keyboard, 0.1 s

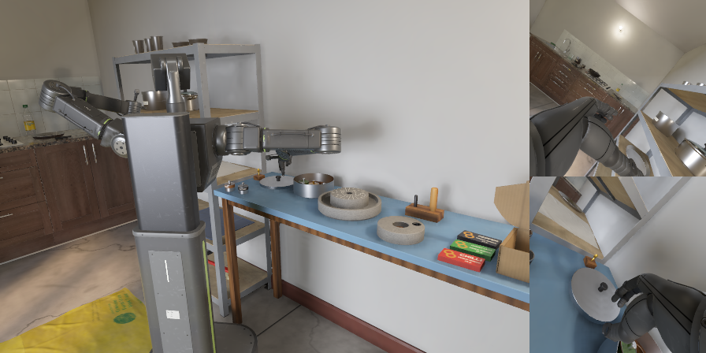R 62 450 1614, 3 96 29, -3 -29 96, 33, tips 13 16 104, 20 62 106, 5 62 105, -8 34 55, -18 32 49. L -625 133 1721, 20 15 97, 97 6 -22, 81, tips 13 10 103, 18 -89 104, 3 -89 105, -11 -90 102, -24 -88 86. Base. Camera 556, -1 28 96, 100 5 0

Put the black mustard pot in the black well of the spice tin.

R> a23 w3 q2 little 0 1 1
